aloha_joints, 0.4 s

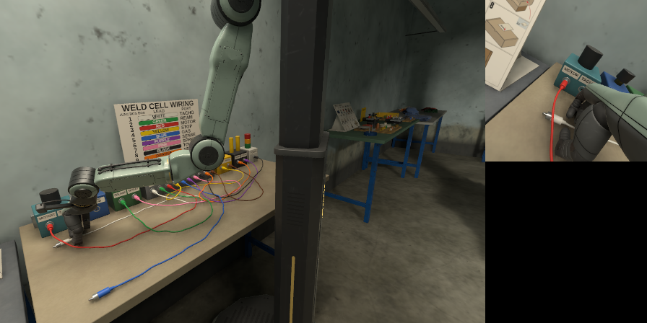R joints -38 10 78 -32 -66 73, 564 268 -2, 6 13 -99, 90 -43 0, 12, tips 22 35 128, 23 79 130, 8 52 89, -13 48 80. Torso joints 774. Base. Camera -198 664 458, 36 -88 -30, -93 -37 -3
[-0.660, 0.172, 1.360, -0.555, -1.157, 1.281, 0.10, 0.022, 0.035, 0.128, 0.023, 0.079, 0.130, 0.008, 0.052, 0.089, -0.013, 0.048, 0.080, 0.774, 0.000, 0.000, 0.000]

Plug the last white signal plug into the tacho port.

[-0.695, 0.230, 1.276, -0.590, -1.176, 1.363, 0.10, 0.022, 0.034, 0.128, 0.023, 0.078, 0.131, 0.008, 0.053, 0.089, -0.013, 0.048, 0.080, 0.774, 0.000, 0.000, 0.000]
